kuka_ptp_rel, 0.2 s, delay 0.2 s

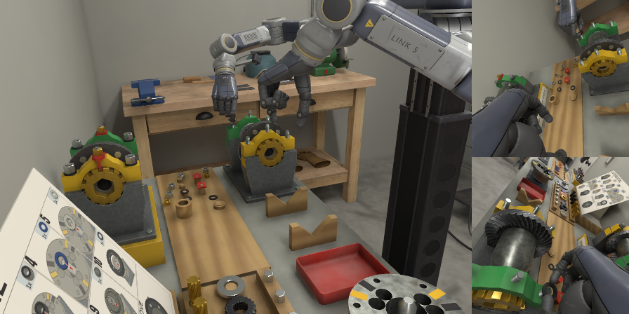R joints 68 87 -95 99 116 -60 -52, 437 -205 169, 0 2 -100, 26 97 2, 9, tips 18 29 107, 18 63 109, 6 44 64, -10 42 57, -22 41 52. L joints 63 81 -62 104 100 -85 -19, 439 200 290, 0 0 -100, -50 86 0, 28, tips 15 -17 124, 15 -76 125, 6 -44 74, -10 -40 66, -21 -39 60. Torso joints 637. Base. Camera 720 835 505, -25 -89 -39, -96 29 -5

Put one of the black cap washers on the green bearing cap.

R: PTP_REL {A1 0.02, A2 -0.74, A3 -0.65, A4 0.02, A5 -0.74, A6 0.52, A7 -0.19}
R: GRIP(0.0)
L: PTP_REL {A1 0.03, A2 0.00, A3 0.02, A4 0.05, A5 0.01, A6 -0.01, A7 0.03}
L: GRIP(27.4)
